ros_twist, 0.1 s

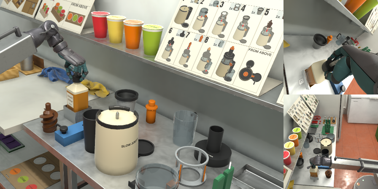R 810 -104 193, 3 2 -100, 42 -91 0, 32, tips 13 23 122, 24 70 123, 6 70 122, -9 30 71, -16 30 60. Base. Camera -111 -1040 711, 77 49 -41, 56 -82 6

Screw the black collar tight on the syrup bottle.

twist: {linear: {x: 0.000, y: 0.000, z: 0.000}, angular: {x: 0.02, y: 0.00, z: -0.97}}
gripper: {position: 0.032}
thumb: {thumb_x: -0.006, thumb_y: -0.056, thumb_z: 0.010}
index: {index_x: 0.005, index_y: 0.029, index_z: 0.005}
middle: {middle_x: 0.000, middle_y: 0.025, middle_z: 0.005}
ring: {ring_x: 0.000, ring_y: 0.003, ring_z: 0.010}
little: {little_x: 0.000, little_y: 0.000, little_z: 0.000}
cmd_vel: {linear: {x: 0.000, y: 0.000}, angular: {z: 0.00}}
